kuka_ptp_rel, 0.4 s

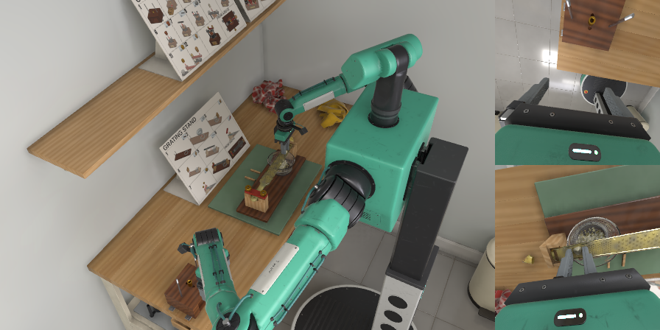R joints 50 56 -77 101 65 -74 -137, 518 -327 113, 0 0 -100, -5 100 0, 20. L joints 31 82 -58 126 68 -74 46, 379 405 201, -1 0 -100, 1 -100 0, 110. Torso joints 841. Base. Camera -179 1010 1483, 40 -60 -69, -86 -51 -6

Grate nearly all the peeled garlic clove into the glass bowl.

R: PTP_REL {A1 -0.11, A2 -0.23, A3 -0.08, A4 -0.19, A5 -0.17, A6 0.06, A7 0.09}
R: GRIP(11.6)
